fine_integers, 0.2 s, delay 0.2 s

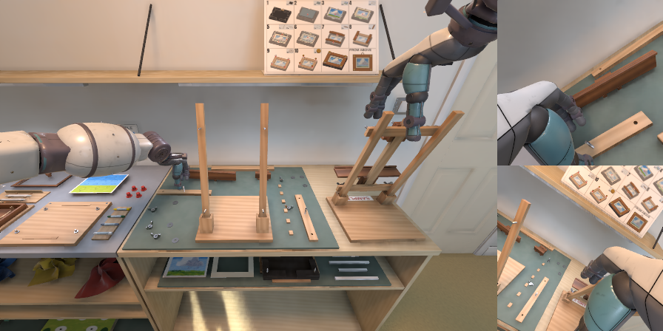R 640 -306 1310, 0 0 -100, 100 0 0, 119, tips 21 -14 152, 30 130 154, 6 130 155. L 957 301 931, -1 -1 -100, -100 1 1, 50, tips 21 -23 153, 33 -93 155, 9 -94 155. Base. Head 0 30. Camera 218 0 1442, 87 0 -50, 0 -100 0
64033,-30612,130958,-22217,-22209,-24,11900,2126,-1356,15191,2996,12958,15361,573,13027,15451,95686,30093,93141,22041,-22223,-55,5002,2111,-2300,15308,3346,-9325,15484,864,-9358,15463,0,0,0,10,5248

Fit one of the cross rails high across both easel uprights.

63948,-30601,131044,-22218,-22208,-36,11900,2124,-1353,15192,2996,12954,15362,572,13022,15453,95716,30059,92735,22074,-22274,-28,5028,2123,-2274,15309,3342,-9329,15481,860,-9362,15459,8,5,-2,6,5252
